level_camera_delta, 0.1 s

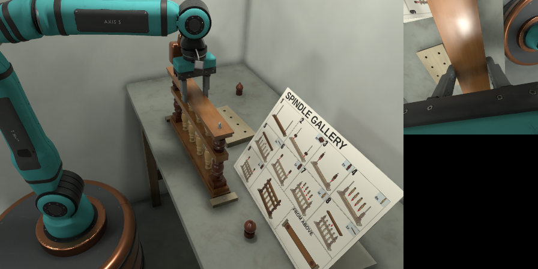R -20 490 816, 0 100 0, -93 0 -37, 54. Camera 718, 0 61 79, 100 0 0

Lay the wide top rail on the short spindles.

R500500499500500500518
